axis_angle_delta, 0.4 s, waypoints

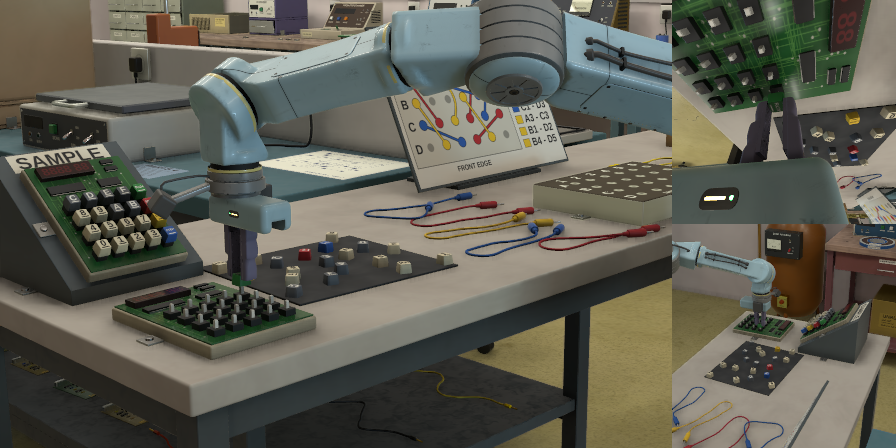R 555 -464 916, 1 0 -100, -2 -100 0, 15. Camera 1334 548 1259, -66 -71 -23, -73 68 -2

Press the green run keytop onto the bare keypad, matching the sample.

position: 0.2 -0.1 -2.8; gripper: 0.0
